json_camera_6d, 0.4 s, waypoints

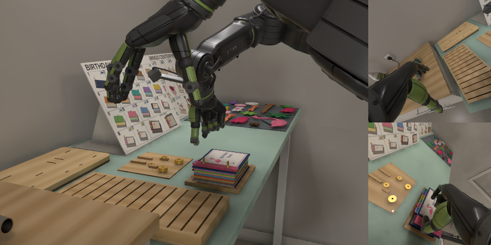R 42 47 944, -2 97 23, 35 -21 91, 32, tips 16 14 112, 16 79 110, 6 43 74, -10 40 66, -22 39 59. L -40 -39 564, -2 97 23, 96 8 -27, 96, tips 15 12 123, 21 -106 124, 4 -106 125, -13 -107 122, -28 -104 102. Base. Camera 331, 2 -97 -23
{"right": {"position": [0.042, 0.047, 0.944], "rotation": [-0.936, -0.095, 0.340, 0.353, -0.207, 0.913], "gripper": 0.032, "thumb": [0.016, 0.014, 0.112], "index": [0.016, 0.079, 0.110], "middle": [0.006, 0.043, 0.074], "ring": [-0.010, 0.040, 0.066], "little": [-0.022, 0.039, 0.059]}, "left": {"position": [-0.040, -0.039, 0.564], "rotation": [0.286, -0.214, 0.934, 0.958, 0.082, -0.275], "gripper": 0.096, "thumb": [0.015, 0.012, 0.123], "index": [0.021, -0.106, 0.124], "middle": [0.004, -0.106, 0.125], "ring": [-0.013, -0.107, 0.122], "little": [-0.028, -0.104, 0.102]}, "base": [0.000, 0.000, 0.000]}

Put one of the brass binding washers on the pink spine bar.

{"right": {"position": [-0.003, 0.036, 1.003], "rotation": [-0.948, -0.095, 0.303, 0.317, -0.214, 0.924], "gripper": 0.017, "thumb": [0.017, 0.023, 0.106], "index": [0.017, 0.068, 0.107], "middle": [0.006, 0.044, 0.074], "ring": [-0.010, 0.041, 0.066], "little": [-0.021, 0.038, 0.059]}, "left": {"position": [-0.040, -0.039, 0.563], "rotation": [0.286, -0.214, 0.934, 0.958, 0.082, -0.274], "gripper": 0.096, "thumb": [0.015, 0.012, 0.123], "index": [0.021, -0.106, 0.124], "middle": [0.004, -0.106, 0.125], "ring": [-0.013, -0.107, 0.122], "little": [-0.028, -0.104, 0.102]}, "base": [0.000, 0.000, 0.000]}
